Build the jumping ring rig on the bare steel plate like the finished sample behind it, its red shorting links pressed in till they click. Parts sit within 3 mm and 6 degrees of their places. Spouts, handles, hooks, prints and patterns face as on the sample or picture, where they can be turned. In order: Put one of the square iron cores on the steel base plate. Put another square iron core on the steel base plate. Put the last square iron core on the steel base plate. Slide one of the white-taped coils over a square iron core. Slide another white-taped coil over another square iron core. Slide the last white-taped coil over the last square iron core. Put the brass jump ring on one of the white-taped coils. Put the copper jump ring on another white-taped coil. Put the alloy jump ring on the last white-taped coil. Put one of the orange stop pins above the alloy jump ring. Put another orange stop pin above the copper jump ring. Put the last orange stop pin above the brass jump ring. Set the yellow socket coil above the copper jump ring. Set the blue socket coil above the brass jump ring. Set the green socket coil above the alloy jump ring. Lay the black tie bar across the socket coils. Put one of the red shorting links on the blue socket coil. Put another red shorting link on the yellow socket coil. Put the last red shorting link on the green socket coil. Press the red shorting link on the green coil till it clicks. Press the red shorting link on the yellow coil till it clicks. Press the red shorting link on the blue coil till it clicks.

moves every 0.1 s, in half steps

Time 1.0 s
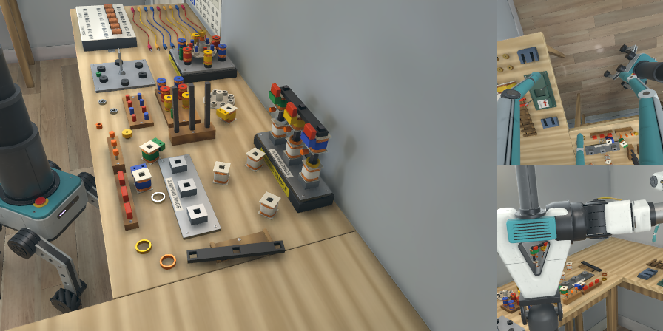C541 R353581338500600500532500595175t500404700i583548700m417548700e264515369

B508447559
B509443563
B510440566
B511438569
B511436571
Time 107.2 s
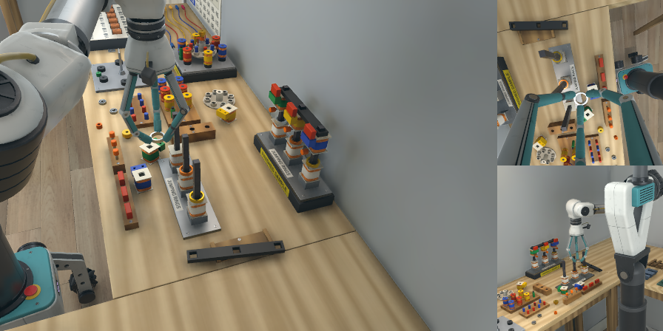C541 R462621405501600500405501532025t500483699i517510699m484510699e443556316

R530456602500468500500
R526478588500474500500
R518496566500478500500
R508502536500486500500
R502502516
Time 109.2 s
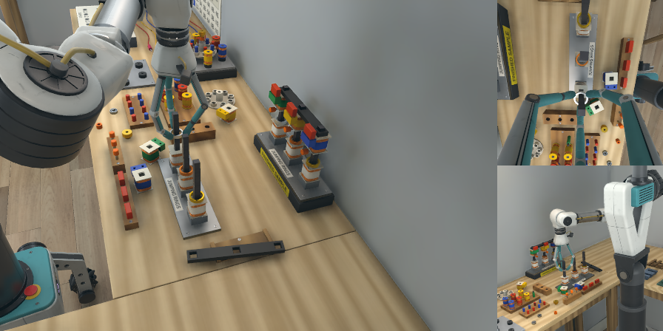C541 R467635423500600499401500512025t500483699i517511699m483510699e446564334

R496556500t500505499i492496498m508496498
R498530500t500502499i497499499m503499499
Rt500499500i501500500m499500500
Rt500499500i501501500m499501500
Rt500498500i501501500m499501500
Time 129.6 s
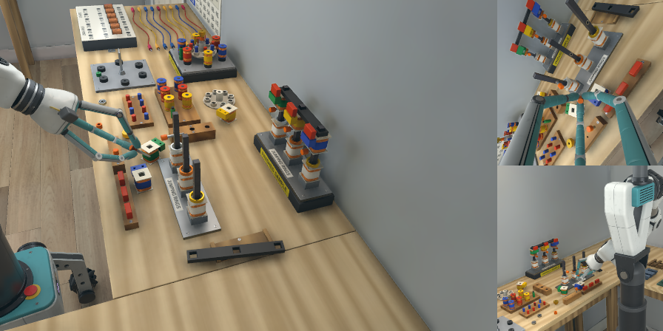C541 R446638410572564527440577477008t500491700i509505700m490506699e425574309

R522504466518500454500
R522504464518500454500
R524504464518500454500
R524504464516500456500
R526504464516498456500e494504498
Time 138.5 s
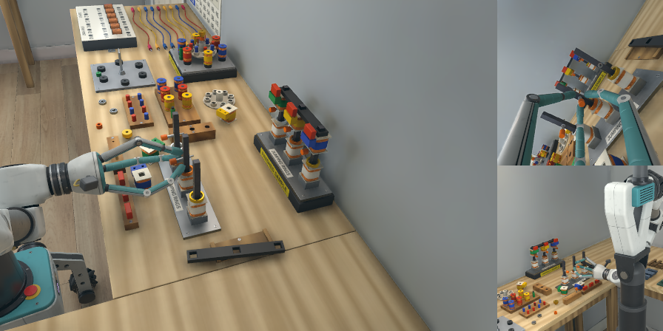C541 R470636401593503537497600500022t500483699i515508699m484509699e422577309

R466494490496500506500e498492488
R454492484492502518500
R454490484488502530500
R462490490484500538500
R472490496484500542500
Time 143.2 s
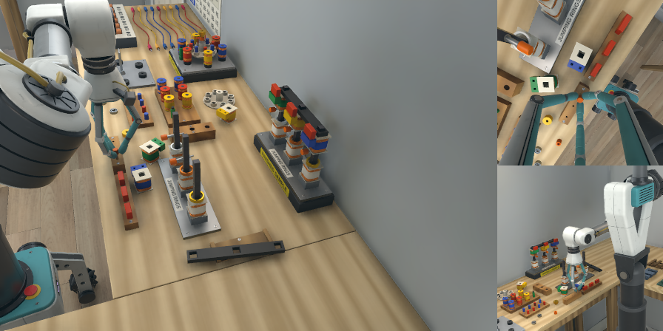C541 R432649421500600500407500464010t500489700i510506700m489506699e443568331

Rt500503498i494496497m505497498
Rt500506497i490495496m507496497
Rt500506498i492496497
hold
hold
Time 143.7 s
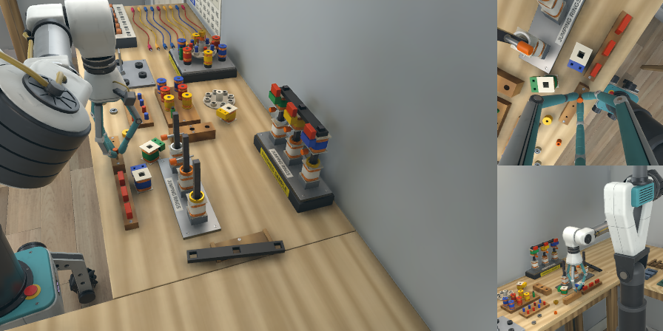C541 R433649421500600500407500464009t500490699i509505699m490506699e443568331

R498478500m506496498
R498458500
R498442500500500496500
R496440500502500492500
R496456496506500480500
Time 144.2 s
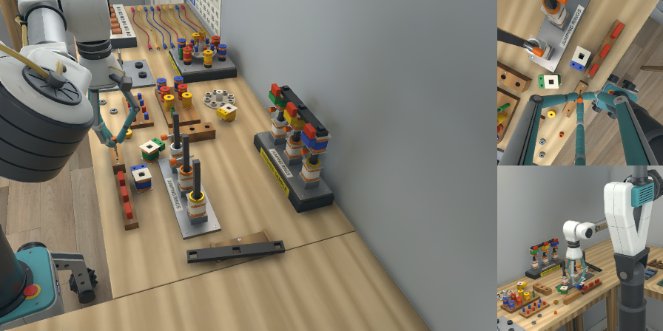C541 R433640421503600501407503464009t500490699i509505699m490506699e444565331

R496474490512500468500
R500490480514500460500
R504494472516500456500
R514496462518500454500
R520498452518500454500
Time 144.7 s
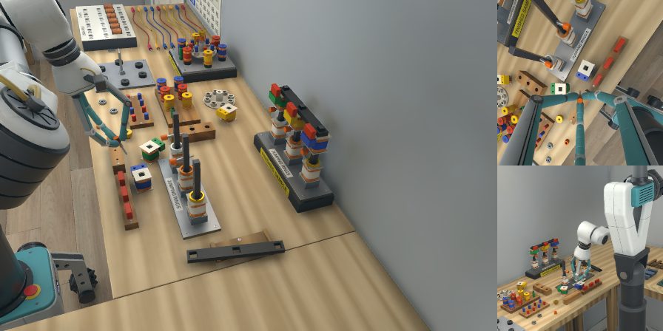C541 R436638416532594512412534466009t500490699i509505699m490506699e440567323

R530500440518500454500
R536500432518500454500
R540502430518500456500
R540502432516500456500
R536504438516500456500e462470428
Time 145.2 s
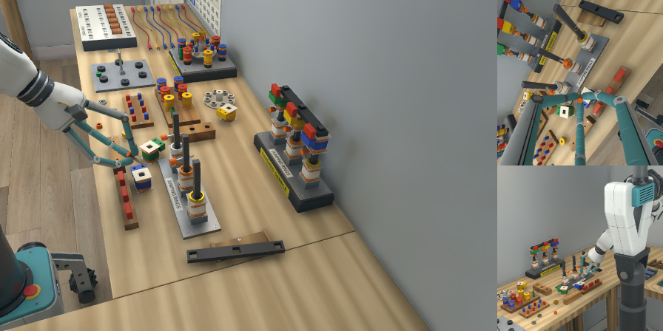C541 R447637403560577523428564473009t500490699i509505699m490506699e430564304

R532504444516500454500
R528504448518500454500
R526506450518500454500
R526506450518500454500
R528506452518498454500
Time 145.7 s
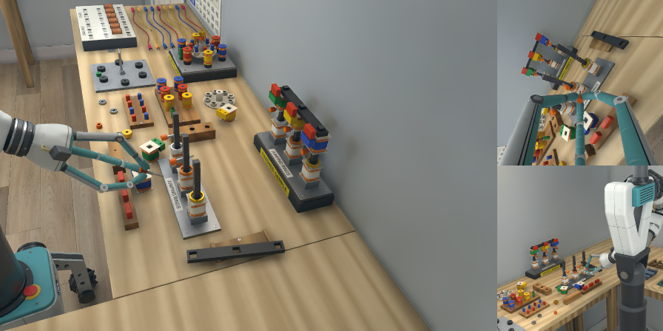C541 R455637392581550530453587483009t500490699i509505699m490506699e423562295

R530506452518498454500
R530506450516498454500
R532508450516500454500m507496497
R534506450516500456500
R534508462518500458500e498528520
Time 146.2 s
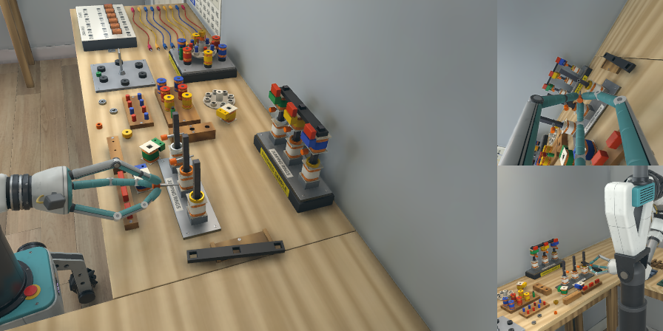C541 R463637381592517535484599494009t500490699i509505699m490506699e420564294

R530506476516500460500
R520504490512500472500
hold
hold
R498496502
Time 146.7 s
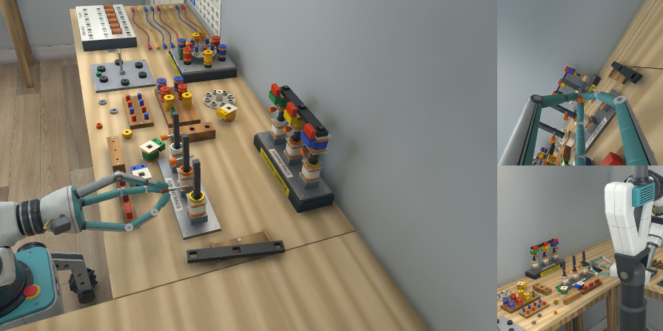C541 R466637379593500536500600501009t500490699i509505699m490506699e420569298

hold
hold
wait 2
R500498500
R504496502500498500500
R508496502498496502500
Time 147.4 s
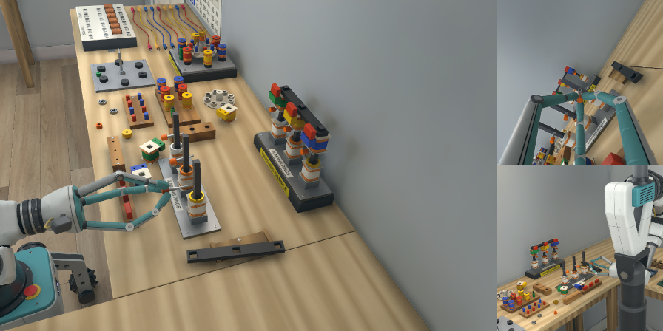C541 R467637379593500536499600501009t500490699i509505699m490506699e420569298

R510496504
R510496504
R510496504500498500500
R510496504
R510498504
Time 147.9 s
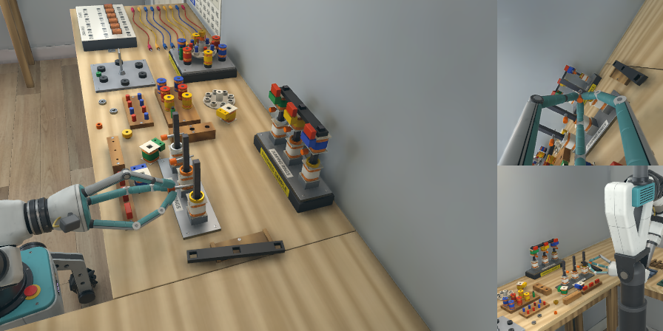C541 R469636380592501538499600500009t500490699i509505699m490506699e421568297

R510498506
R510498506
R510496506
R510498506
R510496506i493497498m507495497
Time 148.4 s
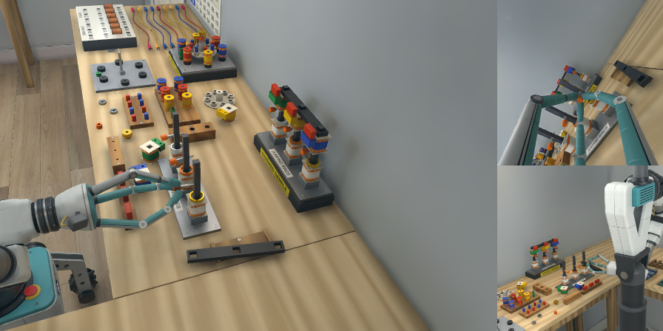C541 R472636381592501538499600500009t500490699i509505699m490506699e422567298

R510498506
R510498506
R510498506
R508498504
hold
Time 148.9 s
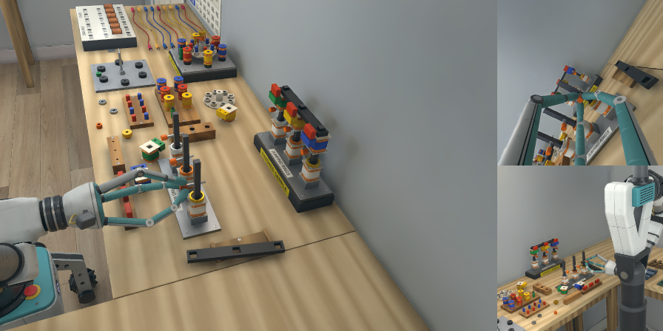C541 R475636382592501538499600500009t500490699i509505699m490506699e422567299

R500498502
hold
hold
Rt500502500i496498499m503498499
Rt500501500i500500501m500500501
Rt500499500i501501500m499501500
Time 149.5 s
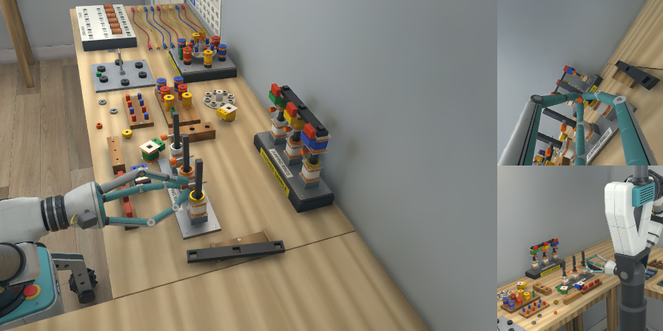C541 R475636382592501538499600500010t500489699i509506700m489506699e422567299

Rt500498499i501501499m499501499
Rt500498499i502501499m498501499
Rt500497500i503501500m498501500
Rt500496500i504502500m497501500
Rt500497501m498501501
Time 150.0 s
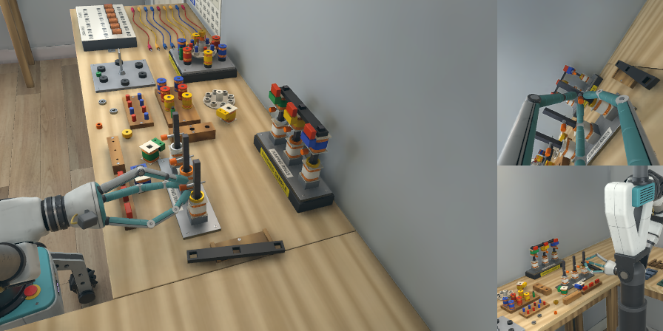C541 R475636382592501538499600500017t500485699i513508699m487508699e422567299

Rt500498501i502501500
hold
hold
R482492494500500502500
R472480490500500506500
R474450490500500518500
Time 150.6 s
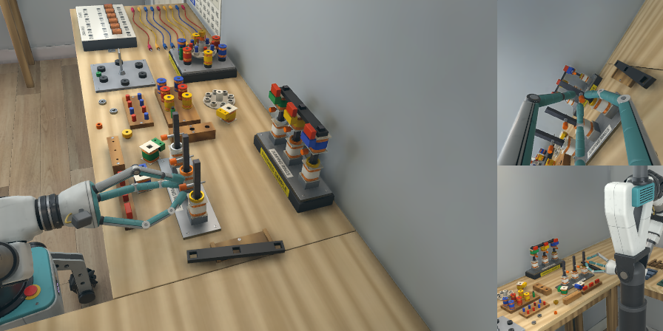C541 R473635381592503538496600500021t500483700i514508699m485509700e422566297

R488420498500502528500
R502404508500502538500e506394436
R506408518498502542500
R510420534498502544500
R512430550500504544500
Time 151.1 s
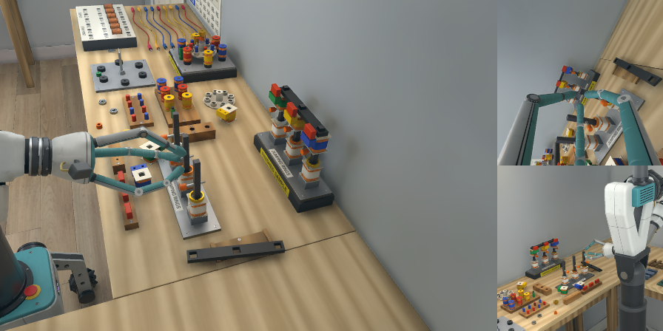C541 R473619383588530536468595499021t500483700i514508699m485509700e422548286

R516442574500506544500
R522452592500506544500
R524464610498506542500
R526472616496508542500
R524478620496510544500e576524594
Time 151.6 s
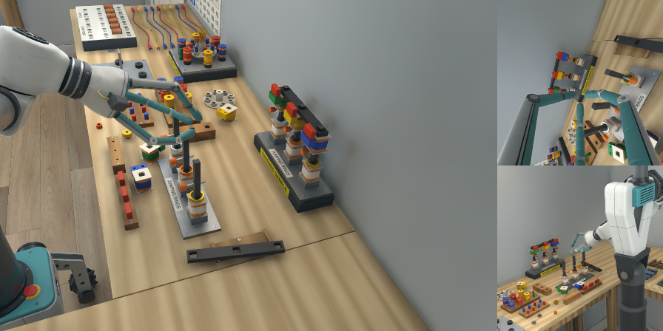C541 R478613404576557531440580501021t500483700i514508699m485509700e430548293

R524482618496510544500
R524484616494512544500
R524484614494512544500
R526484614494512544500
R526484614492514544500
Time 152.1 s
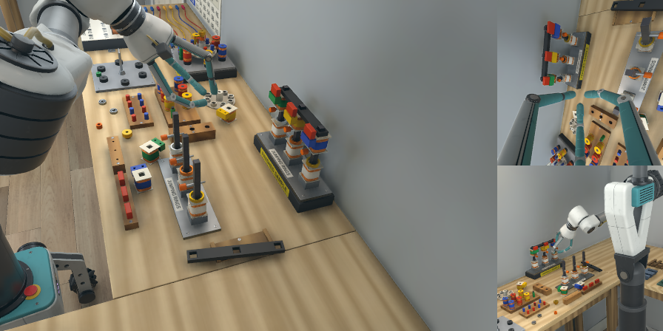C541 R483611428556579523418557505021t500483700i514508699m485509700e447551318

R526484614492514544500
R526484616492514544500t500497500i503501500m498501500
R526486616492514544500t500492500i508504500m493504500
R526488614490516542500t500487500i512507500m488507500
R526490612488516542500t500485500i513508500m487508500
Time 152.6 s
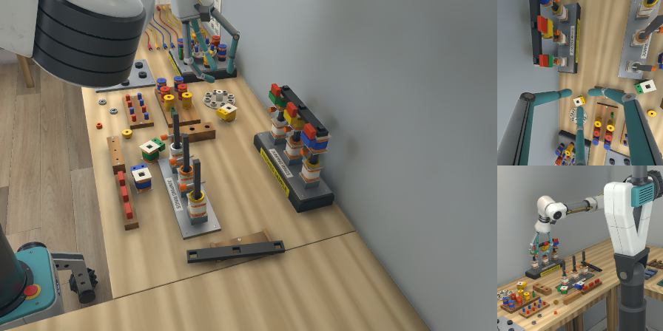C541 R488610452530595512405529512044t500471700i524514699m476514700e457547349

R524496606488516540500m491505500
R522506598488516540500t500496500
R520518586488516538500
R518538576490514530500
R516558566492510522500
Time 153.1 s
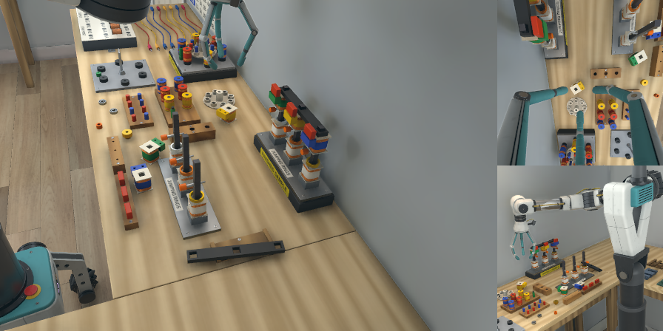C541 R491614471503600502402503521058t500465700i531518699m470518700e455543381

R510588550
R506608534
R502622516
R500620506
R500600500e470534532
